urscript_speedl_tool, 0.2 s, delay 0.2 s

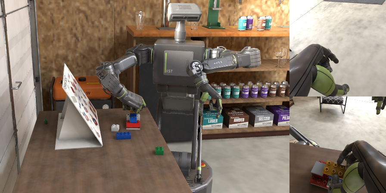R -36 574 1561, -1 88 48, 100 2 -2, 18, tips 17 21 107, 18 63 109, 6 45 63, -10 43 56, -22 42 51. L 301 538 1444, -14 94 -31, -92 -1 38, 37, tips 15 -11 125, 15 -83 125, 6 -43 74, -10 -40 66, -21 -39 59. Base. Camera 1382, 1 31 95, 100 -2 0

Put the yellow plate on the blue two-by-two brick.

speedl(in_tool([0.006, 0.001, 0.006, 0.00, 0.00, 0.00]), a=5) # right
rq_move(246) # right
set_thumb([0.000, 0.000, 0.000]) # right
set_index([0.000, 0.000, 0.000]) # right
set_middle([0.000, 0.000, 0.000]) # right
set_ring([0.000, 0.000, 0.000]) # right
set_little([0.000, 0.000, 0.000]) # right
speedl(in_tool([0.000, 0.000, 0.000, 0.00, 0.00, 0.00]), a=5) # left
rq_move(156) # left
set_thumb([0.000, 0.000, 0.000]) # left
set_index([0.000, 0.000, 0.000]) # left
set_middle([0.000, 0.000, 0.000]) # left
set_ring([0.000, 0.000, 0.000]) # left
set_little([0.000, 0.000, 0.000]) # left
set_base([0.000, 0.000, 0.00])
